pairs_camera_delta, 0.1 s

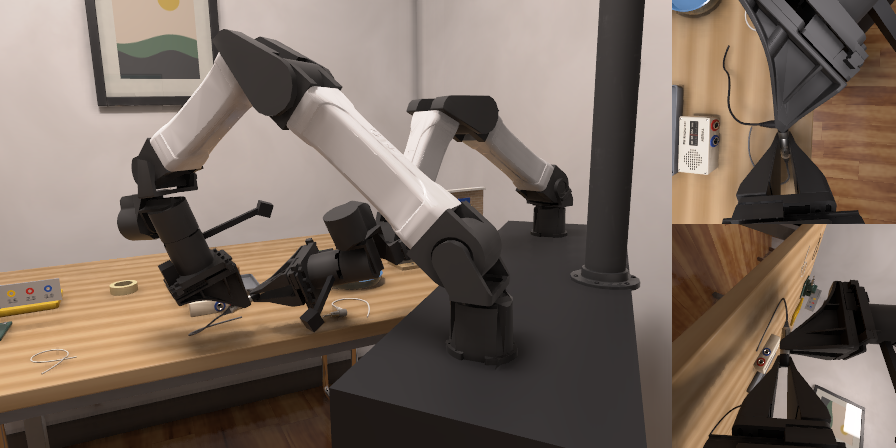R -126 116 799, -90 21 38, -34 -88 -33, 12. L -150 122 792, 30 87 39, 49 21 -84, 12. Camera 1082, -4 -98 -18

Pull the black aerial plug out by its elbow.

R: position x=+7 y=-4 z=+2 rotation rx=-0.3 ry=-0.6 rz=+0.2 grip=-10 | L: position x=+6 y=-4 z=+1 rotation rx=+0.9 ry=+0.1 rz=-1.9 grip=-10
